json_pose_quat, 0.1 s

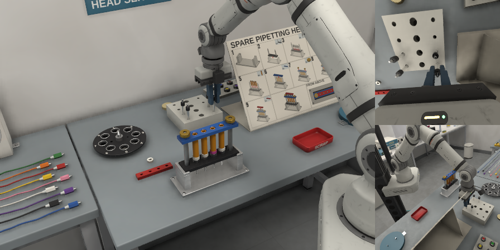R 516 -421 92, 0 1 -100, -72 -69 0, 13. Base. Camera 234 622 665, 29 -80 -52, -95 -31 -6
{"arm": {"position": [0.516, -0.421, 0.092], "rotation": [0.003, -0.920, 0.391, 0.001], "gripper": 0.013}, "base": [0.000, 0.000, 0.000]}

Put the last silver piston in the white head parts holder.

{"arm": {"position": [0.517, -0.421, 0.087], "gripper": 0.008}}
